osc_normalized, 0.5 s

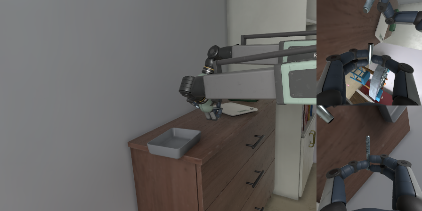R 673 -342 95, 36 30 -88, 67 57 47, 1, tips 0 -11 129, 12 7 130, -12 8 130. L 557 -312 91, -18 -83 -53, -11 -52 85, 5, tips 0 13 129, 12 -9 131, -12 -9 131. Camera 313 636 348, 47 -85 -22, -88 -46 -9

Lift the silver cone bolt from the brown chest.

[-0.073, 0.073, -0.001, 0.205, -0.165, 0.481, 1.00, 0.000, 0.000, 0.000, 0.000, 0.000, 0.000, 0.000, 0.000, 0.000, 0.000, 0.000, 0.000, 0.000, 0.000, 0.000, 1.00, 0.000, 0.000, 0.000, 0.000, 0.000, 0.000, 0.000, 0.000, 0.000]
